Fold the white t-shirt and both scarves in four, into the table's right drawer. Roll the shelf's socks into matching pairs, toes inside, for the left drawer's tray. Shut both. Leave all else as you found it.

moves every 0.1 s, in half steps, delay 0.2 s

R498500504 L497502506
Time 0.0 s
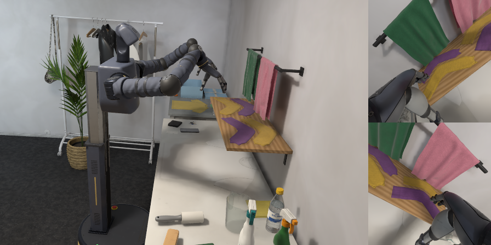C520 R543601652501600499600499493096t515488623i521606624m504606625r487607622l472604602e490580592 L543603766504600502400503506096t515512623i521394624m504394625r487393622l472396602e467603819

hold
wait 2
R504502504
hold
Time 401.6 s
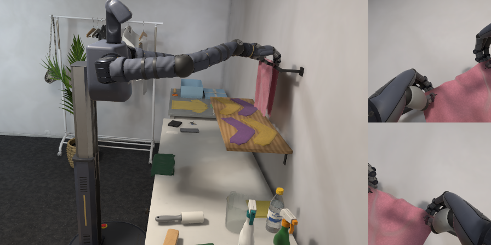C520 R612558631562574526576436500003t516541622i521557624m504561625r487562622l472558609e502557569 L611559677579556474442581500002t516459622i521444625m504440625r487439622l472443609e496581730

Li499504499m500504499
Lt500494498
Lm500505498l500501500
Li500505498
hold
Ll500501500
hold
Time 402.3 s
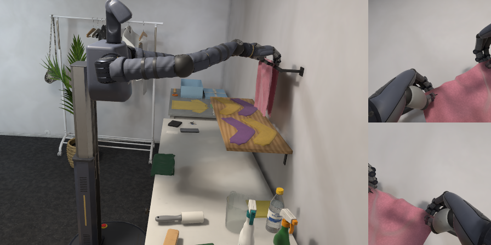C520 R612558631562574526576436500003t516541622i521557624m504561625r487562622l472558609e502557569 L611558677579556474442581500002t516459623i521444625m504441626r487440622l472445609e496581730

hold
L502504500
Rt501510496i499494498m500496498r500497499 Lt501487495i499508497m500507498r501503499
R500500500t502519492i499489496m501493497r500496499 L502504500t502479490i499513495m500509496r501504498l500501499
L500502500t502478490
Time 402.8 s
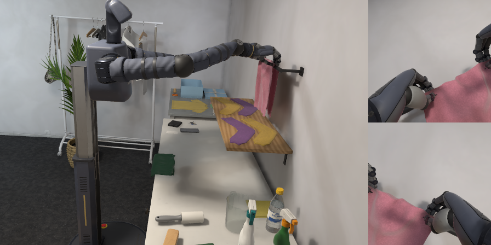C520 R612558631562574526576436500003t516541622i521557624m504561625r487562622l472558609e502557569 L611558677579556474442581500001t516458623i521444625m504441626r487440622l472446609e496581730

R500500500t502518492 Lt502480491r500503499
Rt502518492i500488496m500493498r501495498l500499500 L500504502t501484493i499512495m501507497r500501500
R498500500t501515493i500490496m500494498 L500504502t501483492i499513495m501508497
R498498502t501516493i499489496m500493498 L498504502t502482492i499514495r500501500
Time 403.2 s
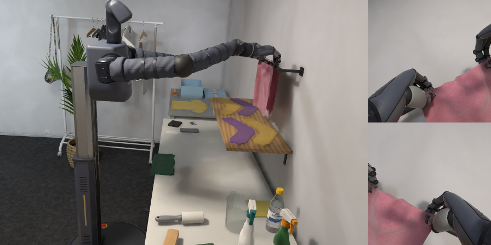C520 R612558631562574526576436500001t516543622i521557624m505560625r487562622l472558609e502557569 L610558677579556474442582500000t516456622i521443625m504442625r488442621l473447608e496581730

Rt501517492i499489496r500496499l500499500 L498502502t502481491i500515494
R498498500t502518492i499488496 Lt502480490i500516494m500509496r500502499
Rt502519491i500487495m500493497 L498502500t502480490
R498498500t502520491m500492497 L498502500m500509496
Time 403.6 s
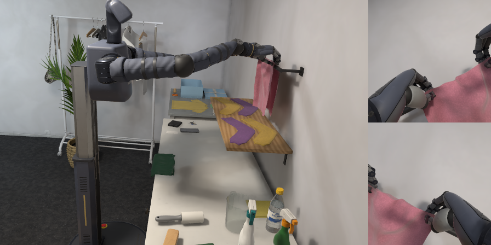C520 R612557631562574526576436500001t516543622i521557625m504560625r487561622l472556609e502556568 L610558677579556474442581500000t517456622i521442626m504442626r488443621l473447608e495581731

R496498500i499487495r501496499l500499500 L496500502
R496498500 L496500502i499517493m501509496
R496498500t502520490i499486494 L496500502
R498496500t502521490m500495498r500498499l500499500 L496500500
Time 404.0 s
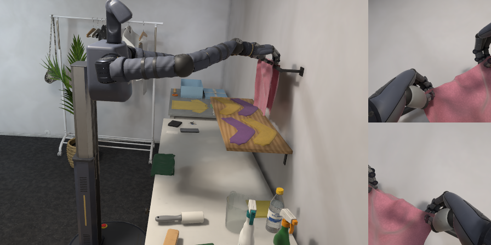C520 R611557631562574526577436500000t516543622i521557625m504556624r488558621l472556609e502556568 L609558677579556474442581500000t517455622i521442626m504444625r488444620l473447608e495581731

R496492500i499485494 L496496500
R494490499 L492494499
R490488499 L488490499
R486486501 L484488500
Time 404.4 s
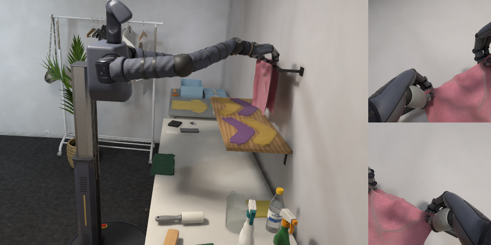C520 R610556631562574526577436500000t515544622i520558625m504556624r488556620l472555609e501556567 L608557677578556474442581500000t517455622i521443626m504445625r488444620l473447608e495581732

R482482500 L480484500
R480480500 L476482502
R474480499500500498500m501495498 L472480499499500506500
R466484499 L470480499499500512500
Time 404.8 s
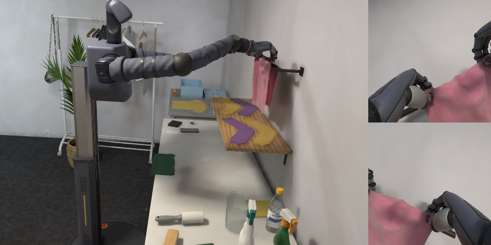C520 R607552631562574526577436500000t515544622i520558625m504556624r488556620l472555609e501554565 L604554677578556474442581500000t517455622i521443626m504445625r488444620l473447608e494581734

R458486498500498496500e489492467 L468478501501500514500
R454484496 L464476500500500516500e492466519
R454484498500500496500 L462476500500500516500e492466517
R456486500500500496500 L464476500500500516500t501480490e495468512
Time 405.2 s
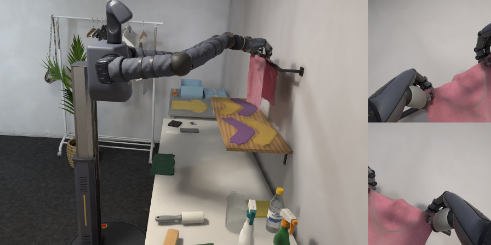C520 R599549631564572527575434500000t515544622i520558625m504556624r488556620l472555609e498553558 L597550677573564474434575500000t517455622i521443626m504445625r488444620l473447608e493575738

R464490500 L472482501499500512500e495476510
R476492498500500498500 L480488502499500510500e497480506
R488496499 L490494501e498494502
Le500498500
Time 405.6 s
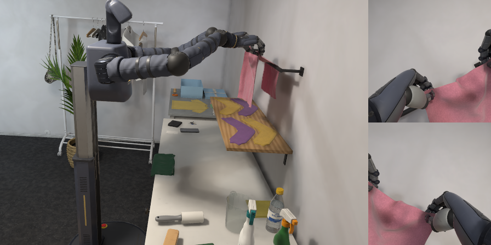C520 R591546630566570527573432500000t515544622i520558625m504556624r488556620l473555609e497552553 L591546678566570474427569499000t517455622i521443626m504445625r488444620l473447608e491570740

Ri500484494
R500500500
hold
Rm500494498l500499500
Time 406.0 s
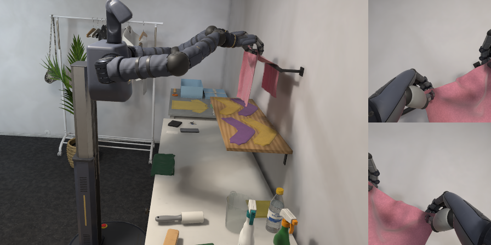C520 R591546630566570527573432500000t515544622i520558625m504556624r488556620l473555609e496552553 L590546677566571474427568500000t517455622i521443626m504445625r488444620l473447608e491570740

R498498500 L498496500
R496496498 L498494498
Rt503521490i500484494
L500498500
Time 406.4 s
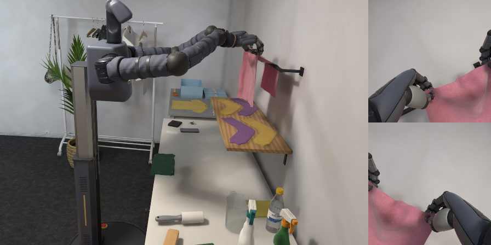C520 R590546630566570527573432500000t515544622i520557625m504555625r488556620l473554609e496552553 L590546677566571474427568500000t517455622i521443626m504445625r488444620l473447608e492569740

hold
Rt503522490
Rl500499500
Ri499484493m500494497
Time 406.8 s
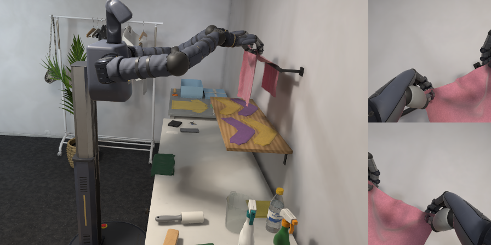C520 R590546630566570527573432500000t516543622i521557626m504555625r488556620l473554609e496552553 L590545677566571474427568500000t517455622i521443626m504445625r488444620l473447608e492569740

Ri499483493
hold
hold
Rt502522489
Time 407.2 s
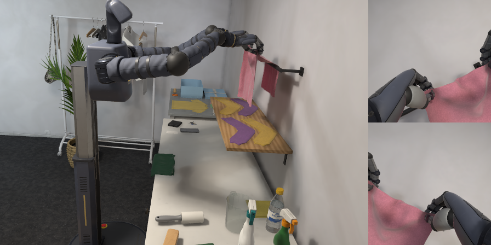C520 R590546630566570527573432500000t516544623i521557626m504556625r488556620l473553609e496552553 L590545677566571474427568500000t517455622i521443626m504445625r488444620l473447608e492569740

hold
hold
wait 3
B495500500
B485500500
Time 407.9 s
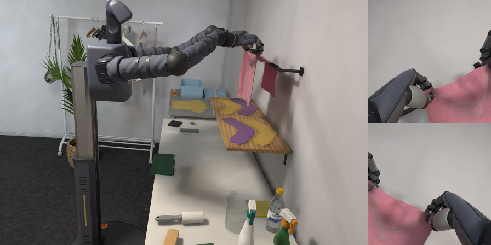C520 R590546630566570527573432500000t516544623i521557626m504556625r488556620l473553609e496552553 L590545677566571474427568500000t517455622i521443626m504445625r488444620l473447608e492569740

B471500500
B458500501
B448500501
B442500501
